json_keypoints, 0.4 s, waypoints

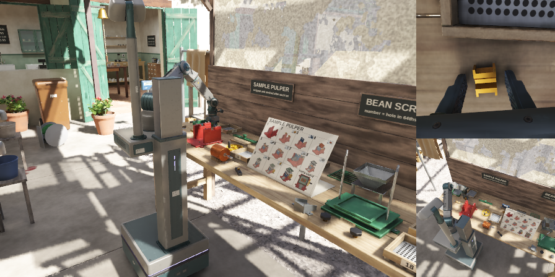R 208 -547 16, 1 0 -100, -100 -9 -1, 50. Base. Camera -1549 688 652, 79 -54 -31, -56 -83 0
{"arm": {"points": [206.6, -546.5, 136.3, 242.4, -543.8, 16.6, 173.1, -550.3, 15.9]}, "base": [0.0, 0.0, 0.000]}

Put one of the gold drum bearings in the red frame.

{"arm": {"points": [206.6, -546.4, 135.3, 222.5, -545.5, 15.4, 193.1, -548.3, 15.2]}}
